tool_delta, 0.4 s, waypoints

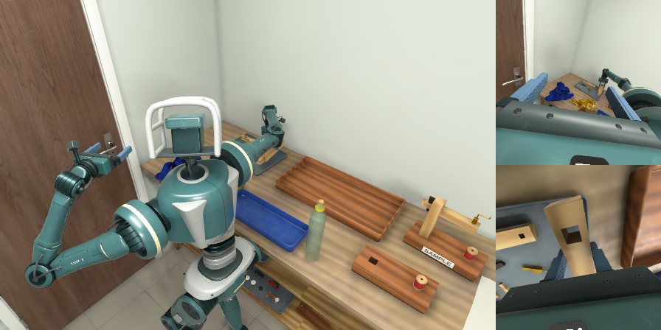R 133 1033 1521, 11 97 -21, 76 -22 -62, 44. L -460 618 909, 26 7 96, 97 -6 -25, 110. Base. Camera 1944, -1 61 80, 100 1 0

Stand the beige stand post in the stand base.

R501595480449516512490 L500500500 B500500500
